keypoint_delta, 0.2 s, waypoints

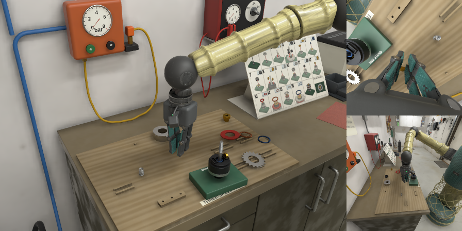R 22 556 772, 0 100 0, -85 0 53, 14. Camera 654, 0 51 86, 100 -1 0

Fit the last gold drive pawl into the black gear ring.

R520476465488500503515501494
